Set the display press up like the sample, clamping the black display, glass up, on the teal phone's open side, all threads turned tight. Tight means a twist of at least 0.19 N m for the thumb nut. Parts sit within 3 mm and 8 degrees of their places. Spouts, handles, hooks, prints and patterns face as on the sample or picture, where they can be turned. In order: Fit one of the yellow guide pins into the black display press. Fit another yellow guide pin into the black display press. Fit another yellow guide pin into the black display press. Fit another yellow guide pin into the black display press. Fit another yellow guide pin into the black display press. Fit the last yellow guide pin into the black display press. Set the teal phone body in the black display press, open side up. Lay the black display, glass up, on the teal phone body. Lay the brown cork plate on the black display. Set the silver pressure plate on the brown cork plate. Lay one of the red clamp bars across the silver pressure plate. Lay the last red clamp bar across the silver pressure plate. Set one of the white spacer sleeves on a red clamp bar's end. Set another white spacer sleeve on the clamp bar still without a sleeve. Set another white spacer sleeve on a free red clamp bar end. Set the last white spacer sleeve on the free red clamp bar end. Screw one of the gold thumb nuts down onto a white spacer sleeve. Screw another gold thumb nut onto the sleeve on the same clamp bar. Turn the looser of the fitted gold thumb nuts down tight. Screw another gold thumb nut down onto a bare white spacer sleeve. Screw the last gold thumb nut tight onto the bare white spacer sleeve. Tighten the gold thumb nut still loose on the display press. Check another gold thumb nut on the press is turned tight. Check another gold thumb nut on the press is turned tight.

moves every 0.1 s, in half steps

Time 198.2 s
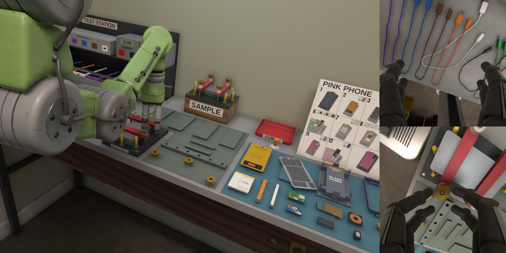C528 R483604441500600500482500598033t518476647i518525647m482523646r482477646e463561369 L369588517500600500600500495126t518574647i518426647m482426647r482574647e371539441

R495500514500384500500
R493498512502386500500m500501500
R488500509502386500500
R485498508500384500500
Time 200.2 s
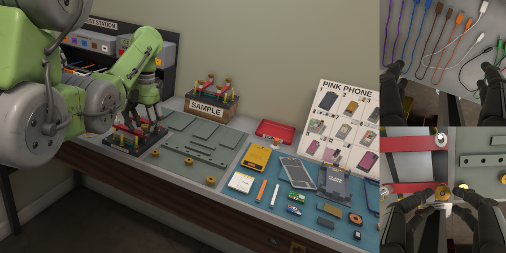C528 R477604436500600500594500466033t518476647i518525647m482524646r482476647e460554362 L369588517500600500600500495126t518574647i518426647m482426647r482574647e371540441

R517498494500384500500e504494501
R517498496500390500500e505496503
R512498497500428500500e503498505
Re503500503
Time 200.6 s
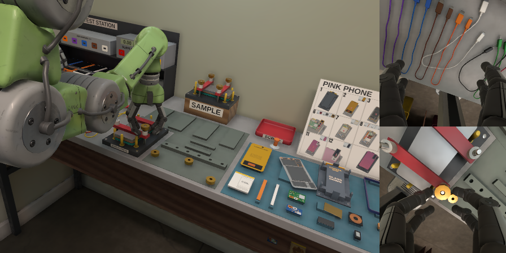C528 R480604436500600500596500527033t518476647i518525647m482524646r482476647e461553362 L369588517500600500600500495126t518574647i518426647m482426647r482574647e371539441

hold
R501500498
Rt500503500i500497500m500497500r500503500
R500500498500504500500t500505500i500495500m500495500r500505500
R499500496500508500500i500495500r500505500
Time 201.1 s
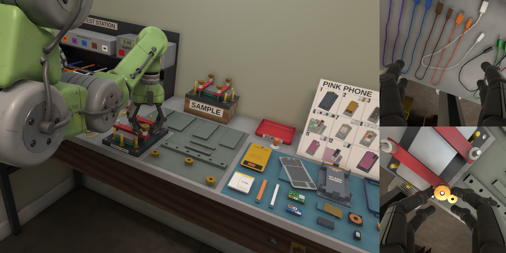C528 R480604436500600500597500526026t518480647i518522647m482521647r482479647e461553362 L369588517500600500600500495126t518574647i518426647m482426647r482574647e371539441

R499500496500510500500t500505500i500495500m500495500r500505500
R497500497500516500500t501500500i500495500m500495500r500504500
R493498498502552500500t500505498i500493498m500494498r500506498
R487500497502590500500t500510496i500485494m500487495r500513495
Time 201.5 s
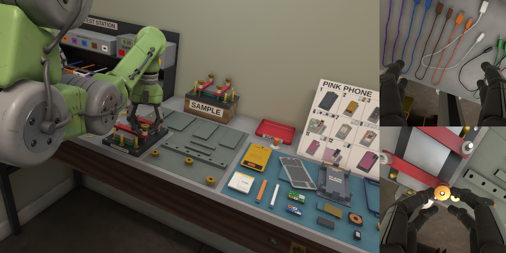C528 R478604436500600500600500499022t518481647i518519647m482515646r482485646e461554362 L369588517500600500600500495126t518574647i518426647m482426647r482574647e371539441

R484500500500612500500t500517493i500478490m500481491r500520491
R483498504500614500500
R485498508500616500500t500517493i500477490m500489495r500512495
R488498509500616500500
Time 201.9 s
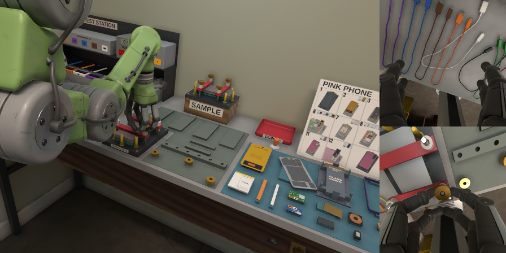C528 R475604437500600500567500426020t518482646i518518646m482506642r482495642e460559363 L369588517500600500600500495126t518574647i518426647m482426647r482574647e371539441

R491498513500616500500
R493498514502616500500r500510495
R498498515502616500500
R502498516500614502500
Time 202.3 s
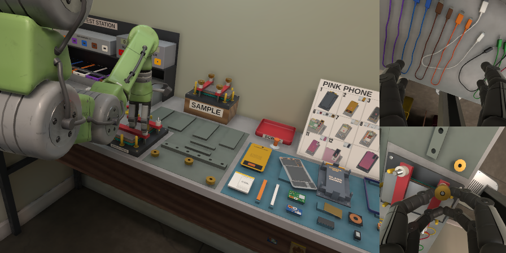C528 R474604441500600500490500401020t518482646i518518646m482506642r482495642e460563367 L369588517500600500600500495126t518574647i518426647m482426647r482574647e371539441

R506498515500616502500
R508498515500616500500e505506519
R511498512500616500500e506498515
R515498509500614500500e505498513
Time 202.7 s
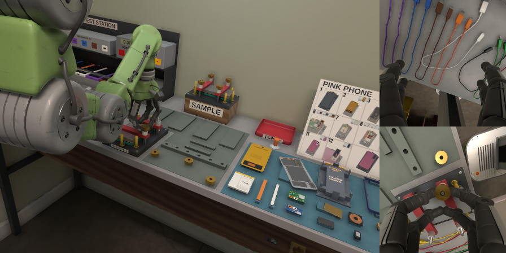C528 R476604444500600500420500440020t518482646i518518646m482506642r482495642e462564371 L369588517500600500600500495126t518574647i518426647m482426647r482574647e371539441

R516498506500616500500e507500511
R517498504500616500500e506498507
R518498499500616500500e506502507 Le500496502
R517498496500616500500e506500500
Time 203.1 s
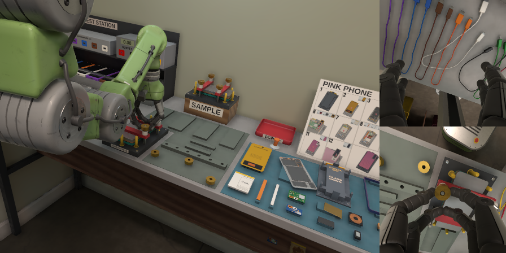C528 R479604445500600500402500519020t518482646i518518646m482506642r482495642e463564373 L369588517500600500600500495126t518574647i518426647m482426647r482574647e371539441

R516498492500616500500e505500497
R515498488500616500500e505500495
R513498486500616500500e502500493
R510498483500616500500e502502491
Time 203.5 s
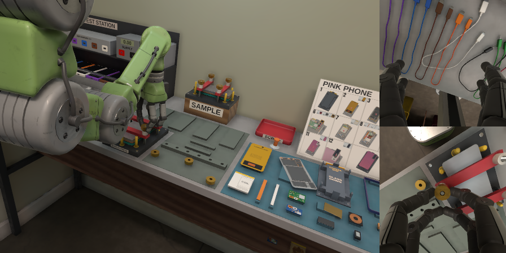C528 R482604443500600500448500585020t518482646i518518646m482506642r482495642e464564371 L369588517500600500600500495126t518574647i518426647m482426647r482574647e371539441

R508498482500616500500e499502490
R505498480500616500500e499502490
R501498479500616500500e497500488
R497498480500616500500e496496484 Le500502502
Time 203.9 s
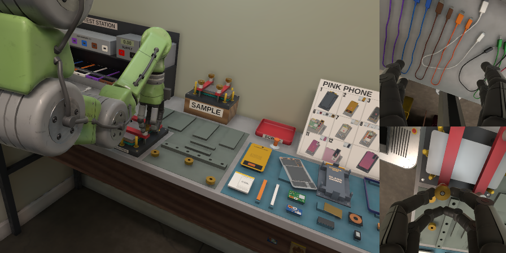C528 R483604439500600500529500596020t518482646i518518646m482506642r482495642e463565368 L369588517500600500600500495126t518574647i518426647m482426647r482574647e371539441

R493498481500616500500e495502489
R490498484500614500500e496510491
R488498486500616500500
R487498489500608500500
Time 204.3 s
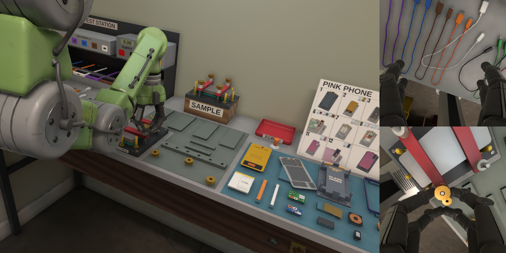C528 R480604436500600500590500544020t518482646i518518646m482506642r482495642e462567366 L369588517500600500600500495126t518574647i518426647m482426647r482574647e371540441

R490498492500570500500
hold
R501498496500504502500
hold
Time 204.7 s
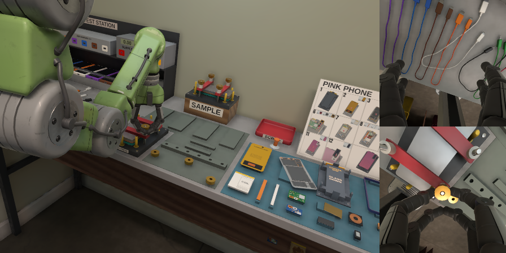C528 R479604436500600500597500524020t518482646i518518646m482506642r482495642e462568366 L369588517500600500600500495126t518574647i518426647m482426647r482574647e371540441

hold
R501496498t500512496i500482493m500492497r500507497
Rt500504499i500494498m500497499r500503499
Rt500499500i500501500m500501500r500499500
Rm500501500r500499500
Rt500499500i500502500m500502500r500498500
R499494496t500498500i500502500m500502500r500498500
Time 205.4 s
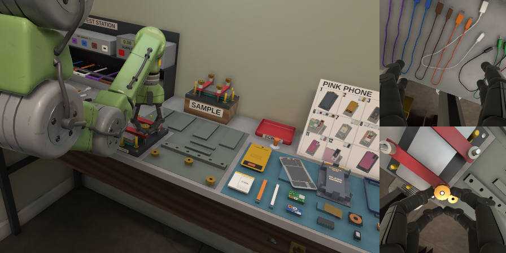C528 R480604436500600500597500524025t518480647i518520647m482508643r482493643e462568366 L369588517500600500600500495126t518574647i518426647m482426647r482574647e371540441

R501482496t500495500i500506500m500508501r500492501
R503472495500498500500t500494500i500505500m500512503r500486503
R510472489500488500500t500497500m500513503r500486503
R520480481500476500500m500510503r500489503
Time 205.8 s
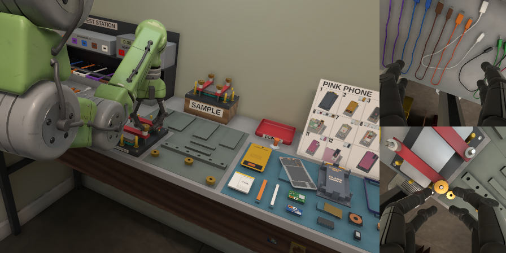C528 R481599435500600500595500530035t518474647i518525647m482520645r482480645e462565365 L369588517500600500600500495126t518574647i518426647m482426647r482574647e371540441

R533506469500458500500
R544534462500446500500m500503501r500496501
R545562464500448500500m500502500r500498500
R534574471500458500500e501532471
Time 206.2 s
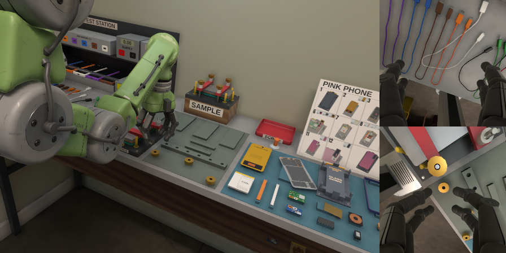C528 R489608428500600500580500561035t518475647i518525647m482524646r482475647e463568360 L369588517500600500600500495126t518574647i518426647m482426647r482574647e371540441

R520562482500474500500m500501500e499526482 Le500498502
R510542491500488500500
R503518497
R500504498501500498500
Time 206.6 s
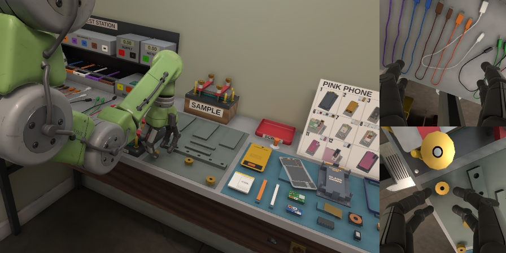C528 R491615427500600500574501567035t518475647i518525647m482525646r482475647e463572358 L369588517500600500600500495126t518574647i518426647m482426647r482574647e371539441

hold
hold
R501508496
R501516498
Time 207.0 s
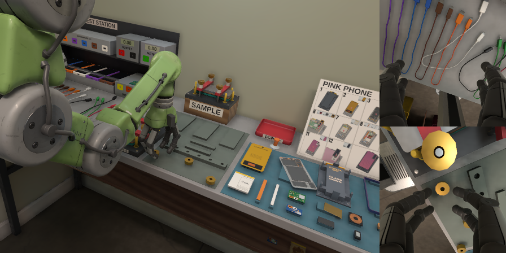C528 R491617427500600500574500567035t518475647i518525647m482525646r482475647e463572357 L369588517500600500600500495126t518574647i518426647m482426647r482574647e371539441

R500520498
R500518498
R499512496
R501506498
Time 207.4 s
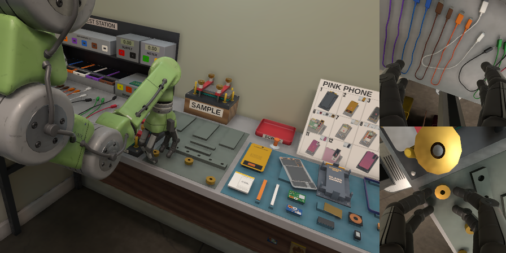C528 R491620427500600500574500567035t518475647i518525647m482525646r482475647e463574357 L369588517500600500600500495126t518574647i518426647m482426647r482574647e371539441

hold
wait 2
R500500498t500505500i500495500m500495500r500505500
R501502496
Rt500505500i500495500
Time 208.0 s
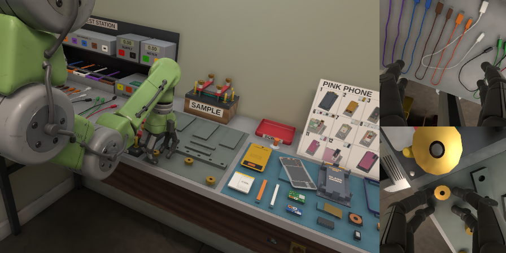C528 R491620427500600500574500567028t518478647i518522647m482522647r482478647e463574357 L369588517500600500600500495126t518574647i518426647m482426647r482574647e371539441

Rt500505500i500495500m500495500r500505500
R500498498t500504499i500495499m500495499r500505499
R500496498t500507497i500490496m500491497r500509497
R500484498t500509496i500486494m500488495r500512495
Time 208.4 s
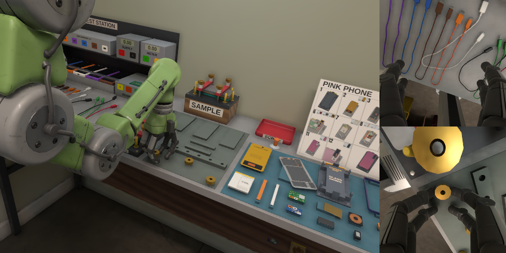C528 R491620427500600500574500567023t518481647i518520647m482516646r482484646e463574357 L369588517500600500600500495126t518574647i518426647m482426647r482574647e371539441

R500464500500494500500i500486495m500491496
R499436504500476500500t500510497m500494498
R494416510500452500500r500503500
R490412519500424500500r500501500
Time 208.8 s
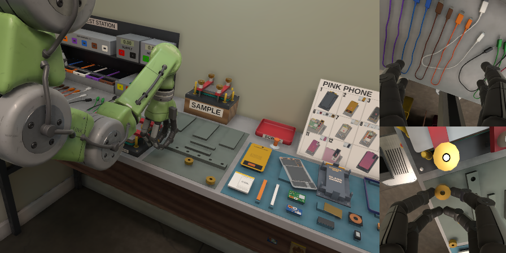C528 R491609428501600501561499579021t518482646i518519646m482507642r482493642e463568359 L369588517500600500600500495126t518574647i518426647m482426647r482574647e371539441

R486424524498402500500
R483450529498390500500
R479476530500386500500e500460525
R475494531500386502500t500508497i500488496m500500501r500499500
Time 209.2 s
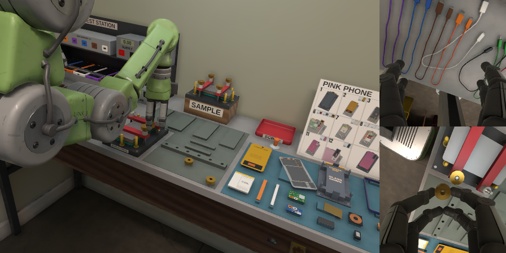C528 R487598434501600500491500600021t518482646i518519646m482507642r482493642e464557364 L369588517500600500600500495126t518574647i518426647m482426647r482574647e371539441

R470498530500386502500
R468500527500386500500i500489497m500501501r500499501
R463498526502386500500
R462498522502388500500t500507498m500501500r500499501
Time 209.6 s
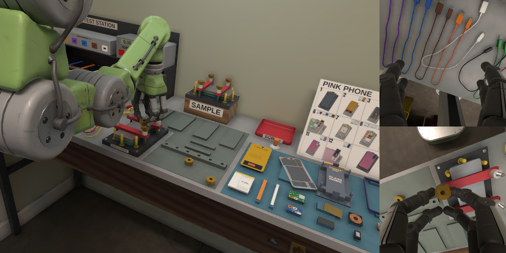C528 R480598441500600500421501561021t518482646i518519646m482508643r482492643e462553368 L369588517500600500600500495126t518574647i518426647m482426647r482574647e371539441

R462498520500388502500t500506498i500490497m500502500
R461498516500388502500i500491497r500498500
R460498512500388500500t500505498i500492498m500503501r500497501
R459498508502386500500
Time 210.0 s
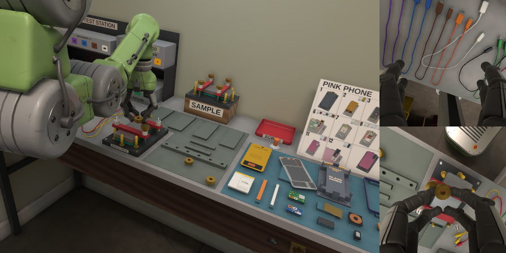C528 R472598445500600500401500485022t518482647i518519646m482510644r482490644e460549370 L369588517500600500600500495126t518574647i518426647m482426647r482574647e371539441

R460498506502386501500t500507498i500490497m500501500r500500501e489496505
R463498501500388502500t500508497i500488496m500497499r500503499e491504504
R465500499500388500500t500509497i500487495m500496498r500504498e491504504
R468498498500386500500t500508497i500488496m500497499e490500502
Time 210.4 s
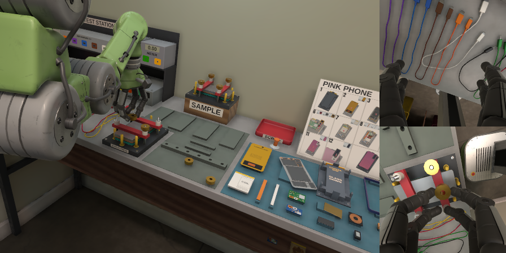C528 R464598446500600500444500417021t518482646i518519647m482509643r482491643e458549370 L369588517500600500600500495126t518574647i518426647m482426647r482574647e371539441

R472498497500386500500m500499500r500501500e492502500
R474498496500386500500e494500500
R478500495500388502500t500507498i500490497m500501501r500499501e494502500
R482498494500388502500m500502501r500498501e496500499
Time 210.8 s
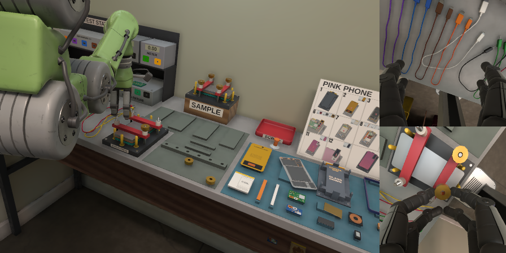C528 R458598446500600500522500402021t518482646i518519646m482508643r482492643e456549370 L369588517500600500600500495126t518574647i518426647m482426647r482574647e371539441

R484500496502386500500t500506498i500491497e496502499
R487498499502388500500t500505498i500493498m500503501r500496501e497500503
R490498502500388500500t500504498i500494498m500504501r500496501e498498507
R493498506500390500500t500504499m500504501r500496501e499496511
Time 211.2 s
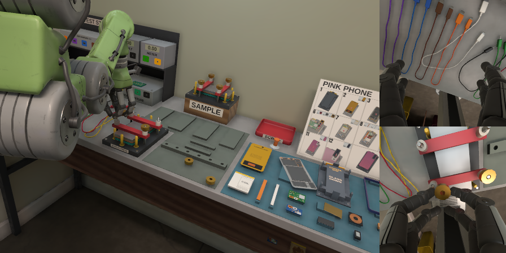C528 R455598446500600500586500449022t518481647i518519647m482511644r482489644e455549370 L369588517500600500600500495126t518574647i518426647m482426647r482574647e371539441

R495500505500398500500t501506498i500492498m500500499r500500499e499498511
R497504505500422500500t501509497i500487496m500495498r500506498
R499506502500450502500t500510496i500486495m500493497
R500504500502474501500m500494498r500506498
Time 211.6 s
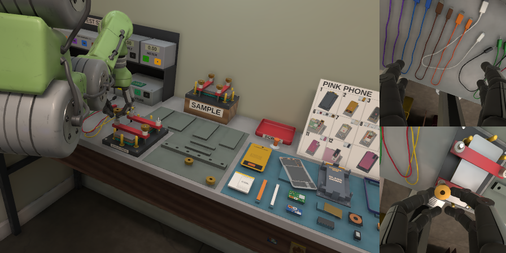C528 R454599448500600500600500504021t519482646i518519647m482509643r482491643e455548371 L369588517500600500600500495126t518574647i518426647m482426647r482574647e371539441

Rt500510497
Rm500499500r500501499
Ri500487496
R500500498500498500500t500508498i500489497m500502501r500498501
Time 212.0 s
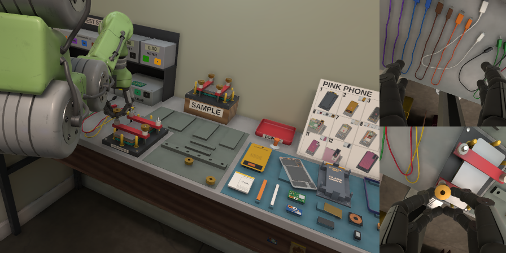C528 R454599448500600501600500508021t519482647i518519647m482507643r482493642e455549371 L369588517500600500600500495126t518574647i518426647m482426647r482574647e371539441

R501504498500490498500t500506498i500491497m500503502r500497502
R503506497500480498500t500505499i500493498m500505502r500495502
R503510497500474500500t500504499i500494498m500505502r500495502
R506510499500474500500t500503499i500495499m500505502r500495502
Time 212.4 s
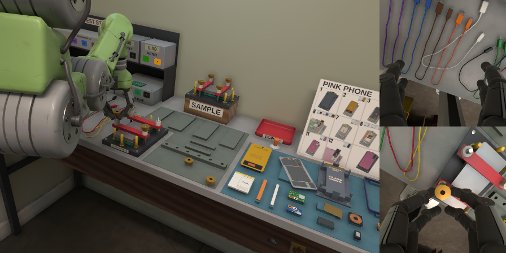C528 R455600448500600500598500520022t519481647i518519647m482511644r482489644e455549371 L369588517500600500600500495126t518574647i518426647m482426647r482574647e371539441

R506514499500474500500i500496499m500504501r500496501
R504514499500474500500t500503499m500503501r500497501
R504512499500474500500t500503499i500497499m500503501
R506506499500476500500t500504499i500496499m500501500
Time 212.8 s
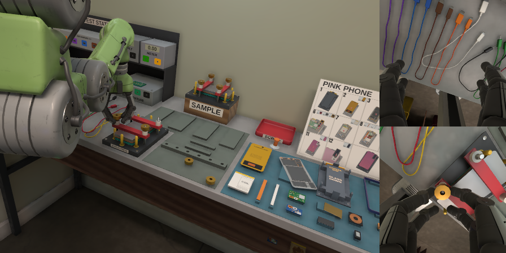C528 R455603448500600500592500538023t518481647i518519647m482515646r482485646e455549371 L369588517500600500600500495126t518574647i518426647m482426647r482574647e371539441

R504502499500484500500t500505498i500494498m500498499r500502499
Rt500507498i500493498m500496499r500503499
Ri500492497m500496498r500504498
Rt500509497i500489497m500494498r500506498
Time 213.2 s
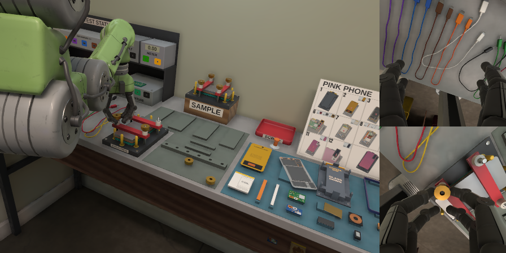C528 R456603448500600500589500545022t519481647i518519647m482513645r482487645e455549372 L369588517500600500600500495126t518574647i518426647m482426647r482574647e371539441

R499502496500508500500i500490497
R493502496500548500500m500497499r500503499
R486502495500592500500t500508497i500491497m500501500r500500501
R483502498500616500500t500506498i500493498m500502501r500498501
